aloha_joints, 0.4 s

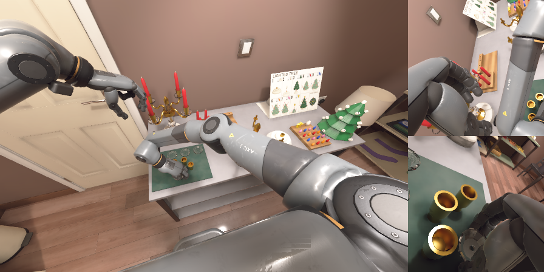R joints 78 0 -108 42 -80 95 -4, 449 24 24, 0 -1 -100, -48 -87 1, 50, tips 17 12 124, 26 77 125, 6 80 124, -13 40 60. L joints 62 75 -38 125 99 -68 4, 509 102 410, 2 -1 -100, -48 88 -1, 39, tips 17 -19 124, 26 -75 125, 6 -75 125, -13 -40 67. Torso joints 716. Base. Head -16 50. Camera 124 -21 686, 62 -18 -77, -27 -96 0
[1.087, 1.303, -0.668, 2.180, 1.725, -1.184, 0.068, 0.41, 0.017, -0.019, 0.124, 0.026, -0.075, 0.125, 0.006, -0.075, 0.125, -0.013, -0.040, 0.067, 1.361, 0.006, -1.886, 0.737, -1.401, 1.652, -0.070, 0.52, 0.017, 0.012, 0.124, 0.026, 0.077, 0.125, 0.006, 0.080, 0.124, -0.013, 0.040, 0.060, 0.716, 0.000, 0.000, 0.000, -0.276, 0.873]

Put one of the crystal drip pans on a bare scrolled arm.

[1.088, 1.303, -0.668, 2.182, 1.724, -1.184, 0.070, 0.41, 0.017, -0.019, 0.124, 0.026, -0.075, 0.125, 0.006, -0.075, 0.125, -0.013, -0.041, 0.067, 1.405, 0.065, -1.865, 0.845, -1.388, 1.668, -0.027, 0.36, 0.018, 0.029, 0.121, 0.025, 0.069, 0.124, 0.006, 0.072, 0.123, -0.013, 0.041, 0.057, 0.716, 0.000, 0.000, 0.000, -0.278, 0.873]
